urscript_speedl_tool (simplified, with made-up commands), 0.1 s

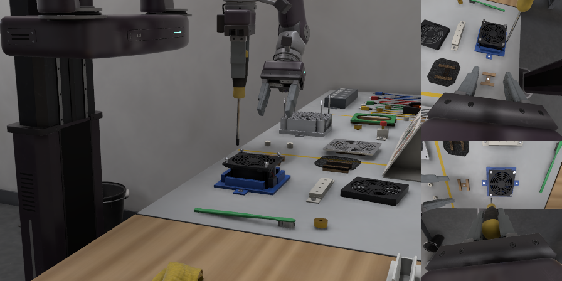R 59 121 1125, 0 100 0, -21 0 -98, 30. L 148 221 1239, -26 74 -62, -92 1 40, 55. Base. Camera 1163, 0 23 97, 100 0 0

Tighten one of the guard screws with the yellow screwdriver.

right: speedl(in_tool([0.031, 0.003, 0.020, 0.00, 0.00, 0.00]), a=5)
right: rq_move(255)
left: speedl(in_tool([0.000, 0.000, 0.000, 0.00, 0.00, 0.00]), a=5)
left: rq_move(105)
set_base([0.000, 0.000, 0.00])
